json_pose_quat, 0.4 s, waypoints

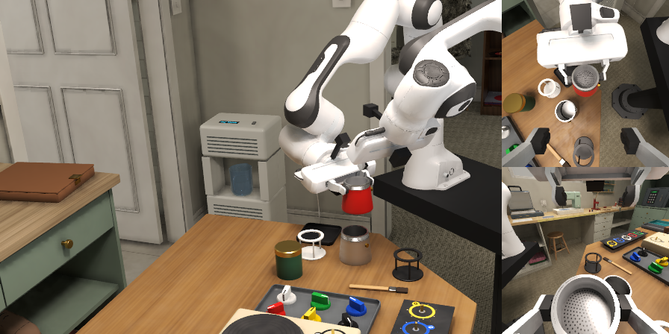R 574 -48 145, -5 98 -21, 100 5 0, 65. L 580 51 239, -3 -59 -81, -100 6 0, 80. Camera 1516 1183 789, -44 -82 -35, -87 50 -7
{"right": {"position": [0.574, -0.048, 0.145], "rotation": [0.457, -0.534, -0.564, -0.434], "gripper": 0.065}, "left": {"position": [0.580, 0.051, 0.239], "rotation": [0.224, 0.651, -0.694, 0.213], "gripper": 0.080}}

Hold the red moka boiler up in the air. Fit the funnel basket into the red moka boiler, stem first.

{"right": {"gripper": 0.055}, "left": {"position": [0.581, 0.057, 0.242], "rotation": [0.217, 0.653, -0.696, 0.206]}}
